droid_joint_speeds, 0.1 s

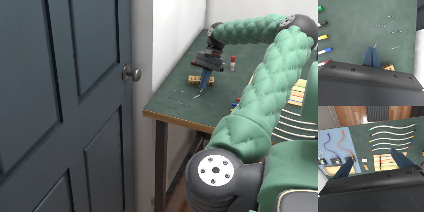R joints 110 32 -90 101 108 -96 70, 734 -45 321, 0 0 -100, 0 100 0, 110. L joints 109 -18 134 72 35 76 127, 873 399 53, -40 16 -90, 38 93 0, 1. Torso joints 559. Camera -685 177 1056, 79 20 -58, 26 -97 2

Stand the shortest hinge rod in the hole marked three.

[0.00, 0.00, 0.00, 0.00, 0.00, 0.00, 0.00, 0.00, 0.17, 0.07, 0.08, 0.18, 0.43, -0.39, 0.01, 0.96, 0.000]
